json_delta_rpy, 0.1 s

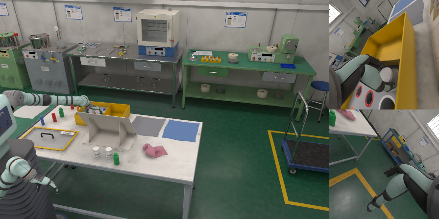R 408 -269 235, 0 0 -100, 100 0 0, 81, tips 13 -10 103, 18 89 104, 3 90 105. L 389 701 86, 0 0 -100, -80 -60 0, 38, tips 13 -14 104, 17 -65 105, 3 -65 105. Base. Camera 1021 -1142 1232, -2 86 -50, 100 3 1

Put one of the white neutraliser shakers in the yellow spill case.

{"left": {"position": {"x": 0.1, "y": -0.1, "z": -0.5}, "grip": 0.29}}
